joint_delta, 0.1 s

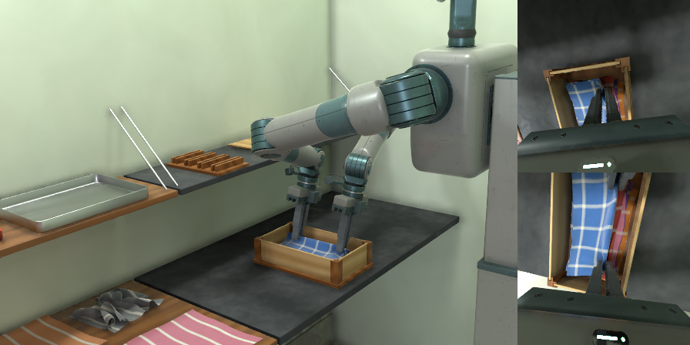R joints 69 25 -114 120 -134 64 -71, 416 -32 68, 10 19 -98, 0 -98 -20, 9. L joints 73 1 -109 77 69 -78 83, 588 -33 68, 10 19 -98, 0 -98 -19, 9. Torso joints 816. Base. Camera -551 1476 816, 63 -73 -27, -77 -64 -4

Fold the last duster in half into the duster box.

R491514494498481487494496 L491484498476496501497495 B500500500
